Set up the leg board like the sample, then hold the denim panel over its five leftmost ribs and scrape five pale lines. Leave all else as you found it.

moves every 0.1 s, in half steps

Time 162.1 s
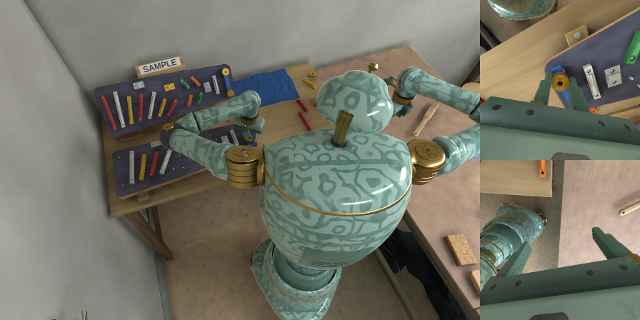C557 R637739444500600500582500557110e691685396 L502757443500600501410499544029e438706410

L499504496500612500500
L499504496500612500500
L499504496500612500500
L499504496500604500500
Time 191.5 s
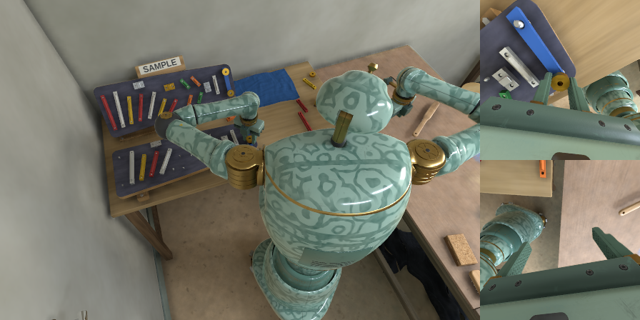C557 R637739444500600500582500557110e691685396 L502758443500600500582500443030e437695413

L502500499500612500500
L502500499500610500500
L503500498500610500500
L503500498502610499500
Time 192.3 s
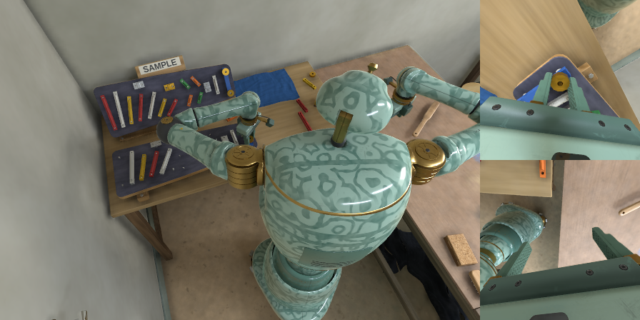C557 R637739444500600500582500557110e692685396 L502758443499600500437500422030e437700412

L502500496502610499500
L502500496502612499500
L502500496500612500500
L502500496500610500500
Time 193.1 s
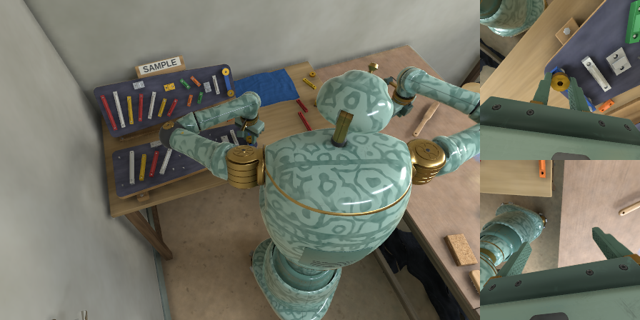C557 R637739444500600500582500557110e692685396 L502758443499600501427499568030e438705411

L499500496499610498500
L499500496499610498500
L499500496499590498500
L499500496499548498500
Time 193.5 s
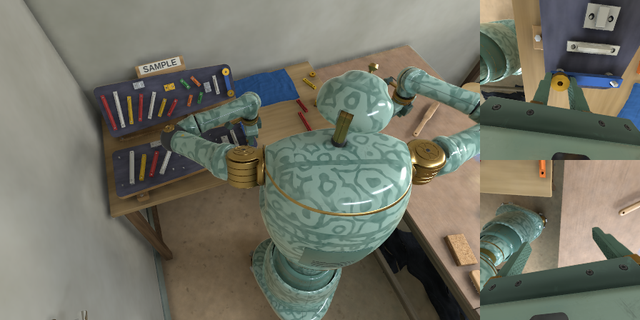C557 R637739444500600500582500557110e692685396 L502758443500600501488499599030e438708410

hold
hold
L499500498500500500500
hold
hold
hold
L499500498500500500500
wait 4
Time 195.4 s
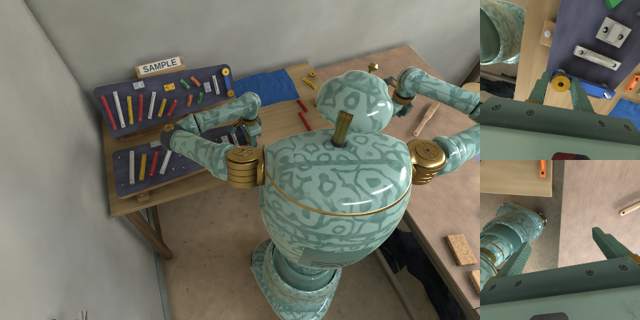C557 R637739444500600500582500557110e691685396 L502758443499600501450499586039e438706410

L500500500499390498500
L500498500500390500500
L500498500500390500500
L502498499500390500500
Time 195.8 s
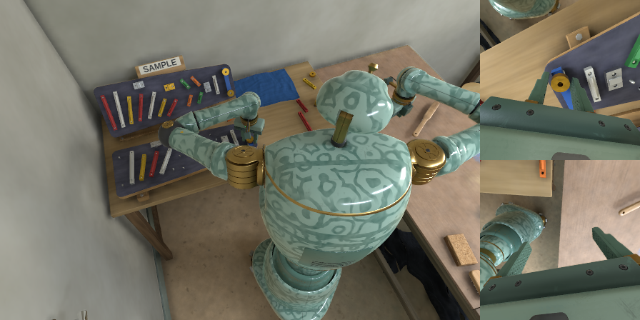C557 R637739444500600500582500557110e691685396 L502758443500600500403500522039e437703411

L499500498500390500500
L499500498500390500500
L500498500500388500500
L500498500500390500500
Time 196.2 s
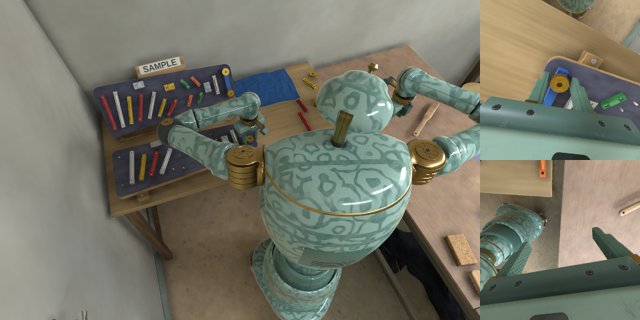C557 R637739444500600500582500557110e692685396 L502758443500600500417500444039e437701411

L500500500500390500500
L500500497500390500500
L500500497500390500500
L500498500500390500500
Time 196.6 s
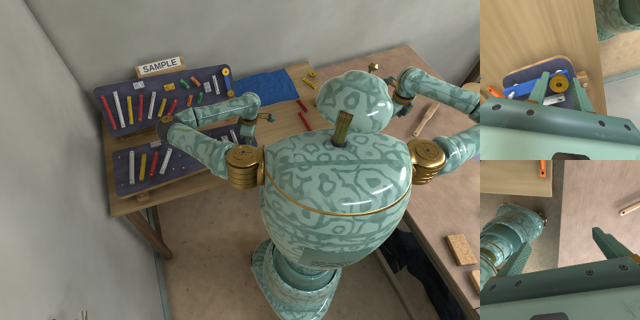C557 R637739444500600500582500557110e691685396 L502759443500600501484501401039e437698412

L500498500499390498500
L500500500499390498500
L500500500500388500500
L502498499498388501500
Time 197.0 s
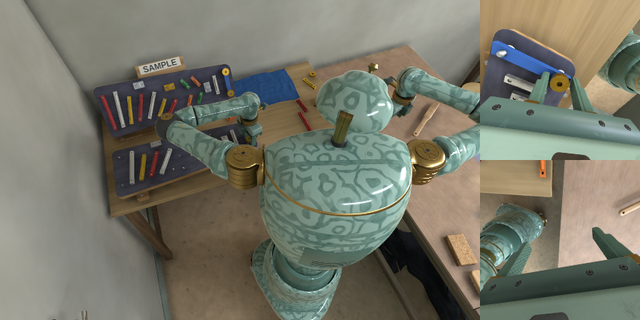C557 R637739444500600500582500557110e691685396 L502759443500600501562501421039e437696412

L500498500500390500500
L499500498500390500500
L499500498500390500500
L500498497500390500500
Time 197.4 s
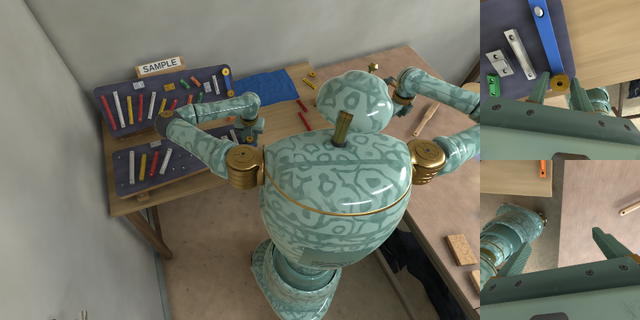C557 R637739444500600500582500557110e692685396 L502759443500600500600500491039e437693413

L500498500500390500500
L500500500499390498500
L500500500500414500500
L500498500500458500500
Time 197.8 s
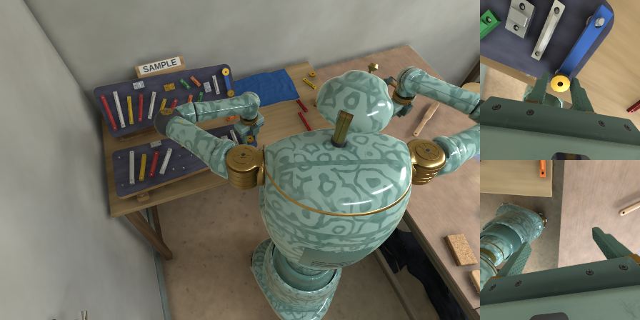C557 R637739444500600500582500557110e692685396 L502759443500600500579500562039e437691414

L502498499
hold
L499500498500500500462
hold
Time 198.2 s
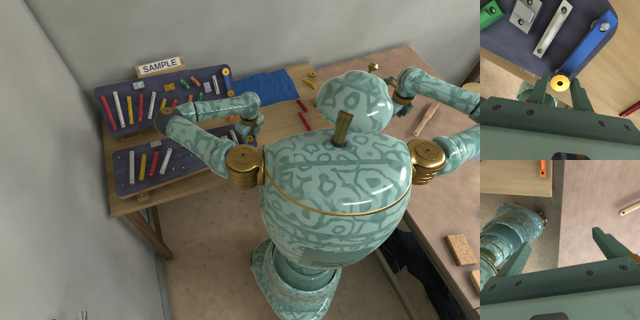C557 R637739444500600500582500557110e691685396 L502759443500600500576500565029e437691414

hold
hold
L499500498500524500500
L500500500500568500500
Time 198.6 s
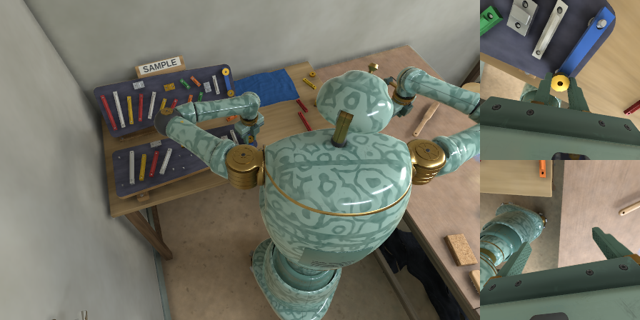C557 R637739444500600500582500557110e692685396 L502759443500600500584500555028e437691414

L500500500500600500500
L500500500500610500500
L500500500500610500500
L502500499500610500500
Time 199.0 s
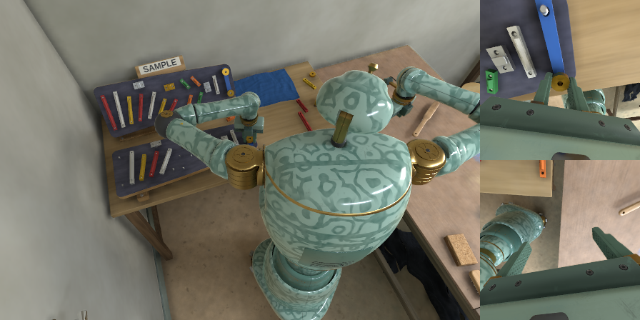C557 R637739444500600500582500557110e691685396 L502759443499600500598501478028e437693413

L502500499500610500500
L502500499500610500500
L502500499500610500500
L502500499500612500500
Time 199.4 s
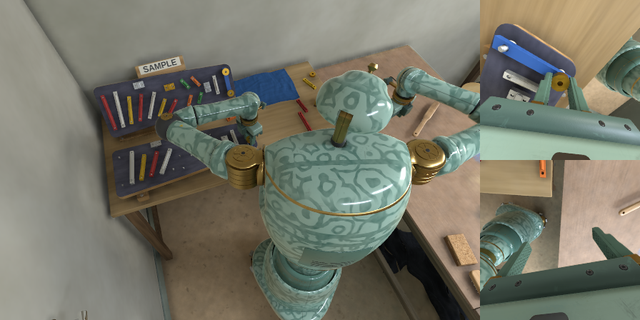C557 R637739444500600500582500557110e691685396 L502759443499600500551501414028e437696413

L503500498500612500500
L503500498500610500500
L503500498499610498500
L503500498499610498500
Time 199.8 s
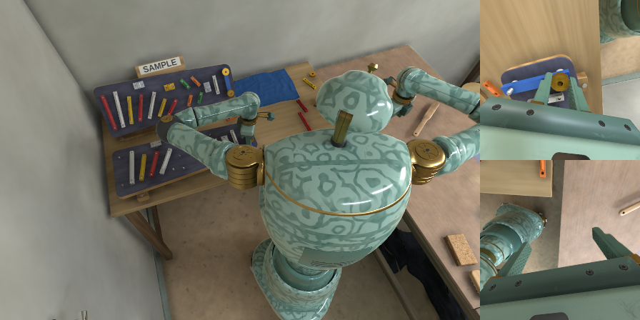C557 R637739444500600500582500557110e691685396 L502759443499600500472500404028e437698412

L503500498500612500500
L502500496499612498500
L502500496499612498500
L502500496500614500500
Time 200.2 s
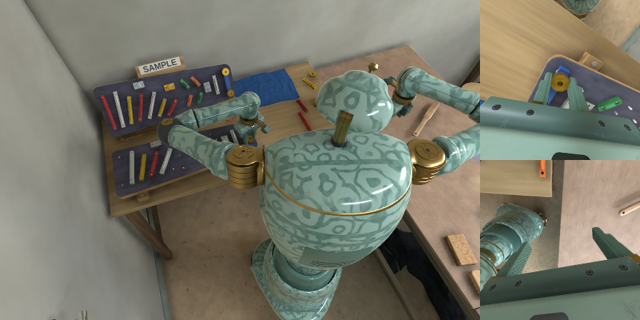C557 R637739444500600500582500557110e692685396 L502759443500600501412500453028e437701411

L499498498500460500500
L499498498
hold
hold
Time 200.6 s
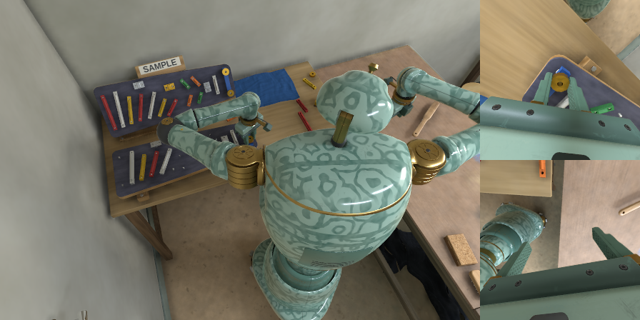C557 R637739444500600500582500557110e692685396 L502759443499600501426500432028e437700411

hold
L500498500500496500515
hold
L499500498500496500500
L499500498
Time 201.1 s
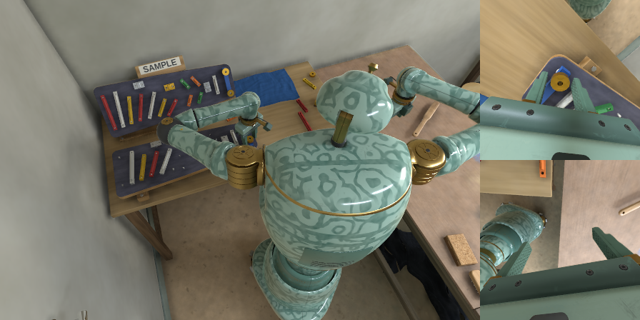C557 R637739444500600500582500557110e691685396 L502759443499600501427500431043e437700411

L503486500
L511462504
L518456507500492500487
L519472508500480500500
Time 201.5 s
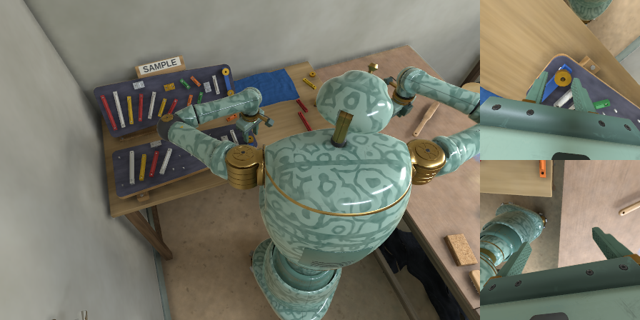C557 R637739444500600500582500557110e691685396 L504753444500600501429500429034e438697414

L520488510500468500500
L522496513500462500500
L528498514500462500500
L531498514500462500500
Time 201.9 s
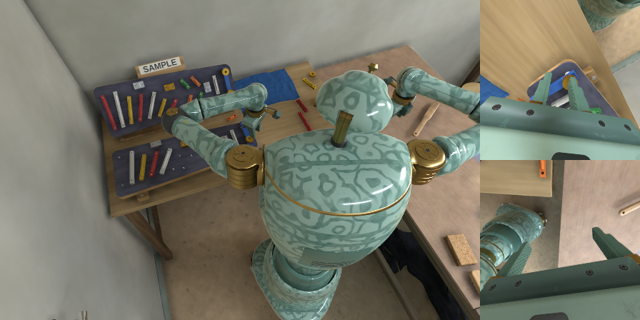C557 R637739444500600500582500557110e691685396 L509751447499600500450500414030e442695419

L532498516500462500500
L533498518500462500500
L532500516500462500500
L532500516500462500500
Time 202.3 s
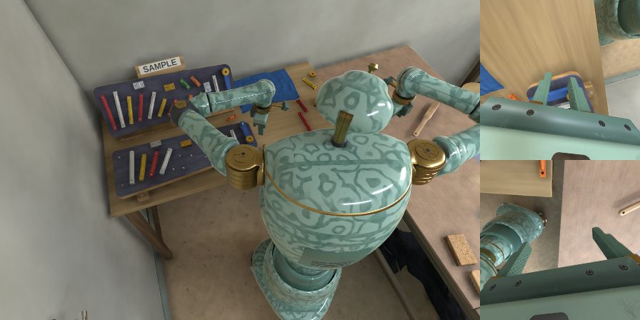C557 R637739444500600500582500557110e691685396 L516751450499600500476500403030e448694425

L532500516499462498500
L532498516500462497500
L532498516502462499500
L532498516500462500500
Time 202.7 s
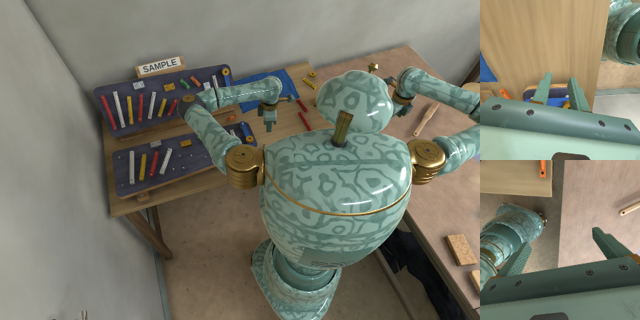C557 R637739444500600500582500557110e691685396 L523751454500600500505500400030e455692430

L535500516500462500500
L533500518500462500500
L532498516500462500500
L532498516500462500500
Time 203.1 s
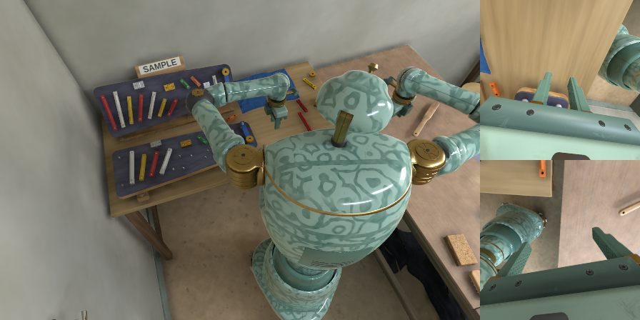C557 R637739444500600500582500557110e691685396 L529751458499600500530500405030e462690434

L532498516502462499500
L532500516502462499500
L532500516500462500500
L532498516500462500500
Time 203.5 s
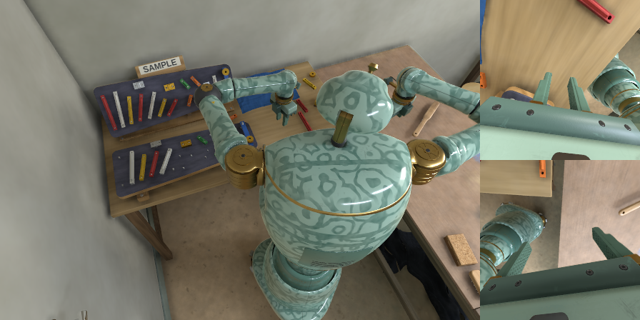C557 R637739444500600500582500557110e691685396 L537751462500600500559500419030e469688438

L533498518500462500500
L532498516500462500500
L532500516500462500500
L532500516502462499500
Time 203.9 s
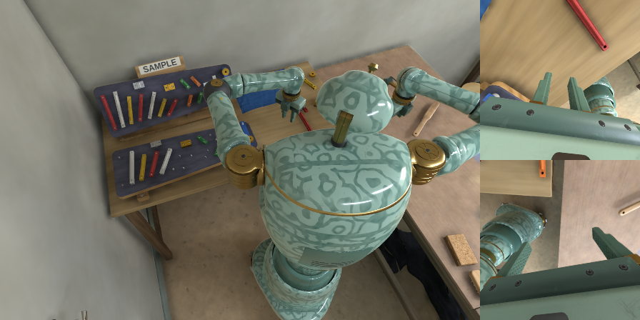C557 R637739444500600500582500557110e691685396 L544751465499600499579500439030e477686441

L532498516502462499500
L532498516500462500500
L532500516500462500500
L532500516500462500500
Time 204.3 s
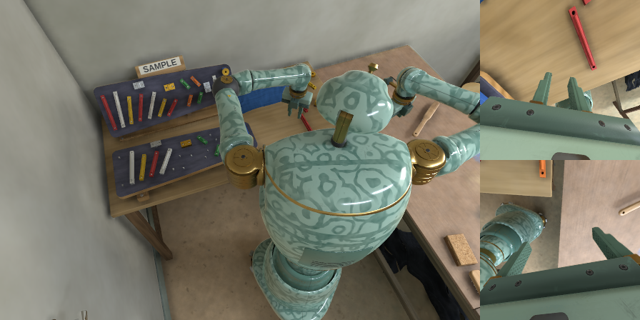C557 R637739444500600500582500557110e691685396 L551751469500600500593500464030e485685442

L532498516500462500500
L532498516500462500500
L532500516502462499500
L528500514502462499500
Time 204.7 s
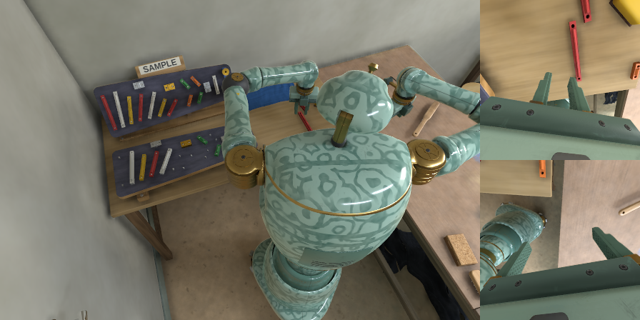C557 R637739444500600500582500557110e691685396 L558751473500600500600500492030e493683443

L524502512500462500500
L521504512500462500500
L520506510500462500500
L516506508500462500500
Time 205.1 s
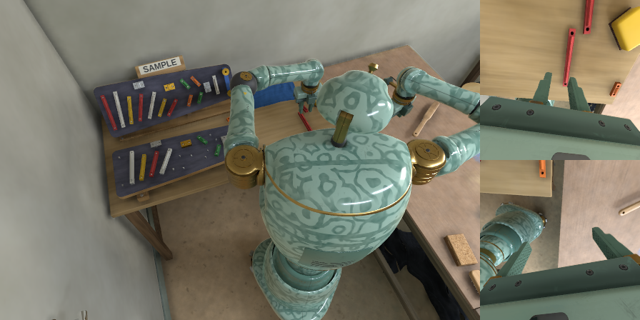C557 R637739444500600500582500557110e691685396 L563752476500600499598500521030e499683444

L519522508500470500500
L528548514502484499500
L528564514
L515562506
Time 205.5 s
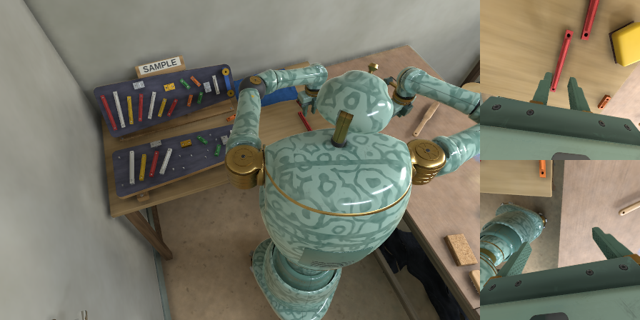C557 R637739444500600500582500557110e691685396 L568761478500600500594500535030e507689443

L503542500
L499518498
L500504500500500500500
L500500500
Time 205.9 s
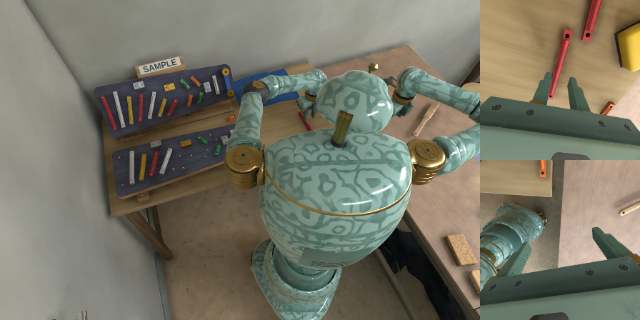C557 R637739444500600500582500557110e691685396 L568767479500600500594500535030e508692443

hold
L498506497
L495522496501502502500
L494534495501504502500
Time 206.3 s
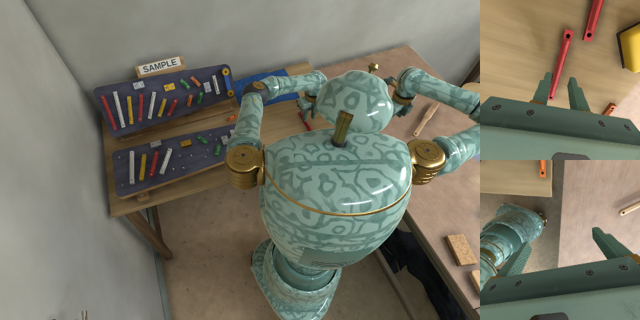C557 R637739444500600500582500557110e691685396 L568769478500600500594500534030e508694443

L496536495
L498534497
L499530498
L500522500
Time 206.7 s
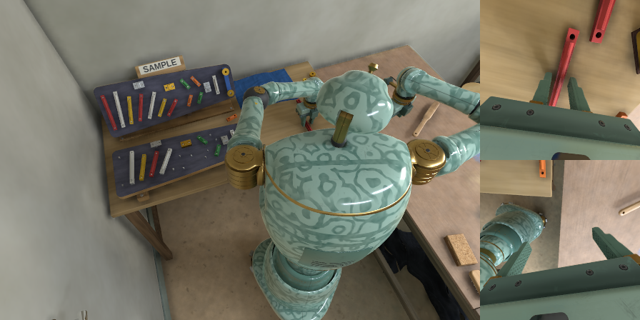C557 R637739444500600500582500557110e692685396 L567777478499600500594501533030e509698442

hold
hold
hold
L499498498500500500470
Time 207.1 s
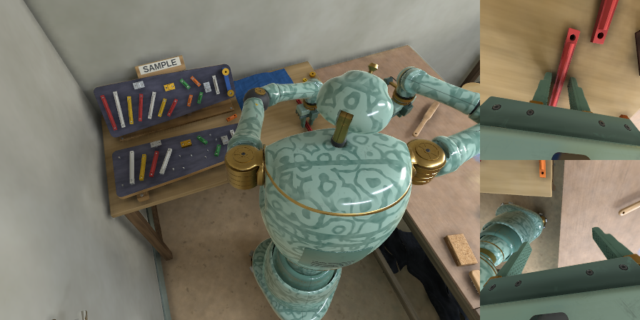C557 R637739444500600500582500557110e692685396 L567778478499600500594500533030e509699442

hold
hold
hold
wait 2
L500472500
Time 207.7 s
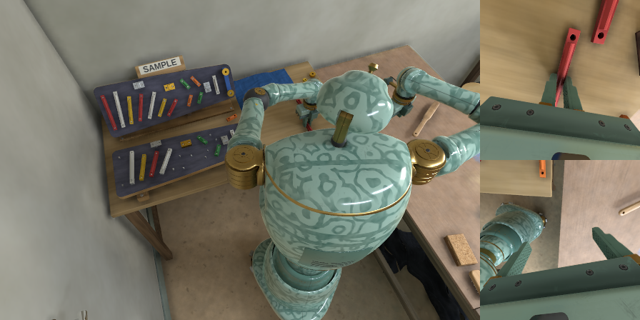C557 R637739444500600500582500557110e691685396 L567778478499600500594501533013e509699442

L500442500
L500420500
L499412498
L493408498
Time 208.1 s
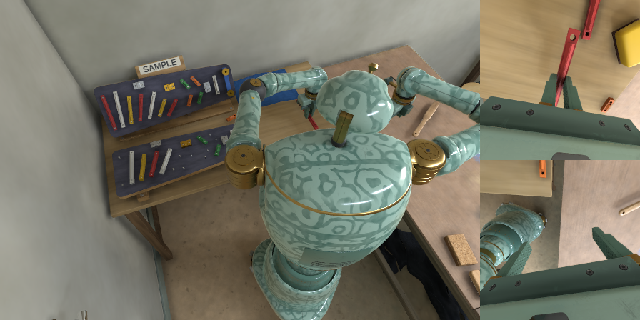C557 R637739444500600500582500557110e691685396 L567760478500600500594500533013e506690443

L482412496
L455428494500502500500
L430448490500504500500
L406472485500506500500
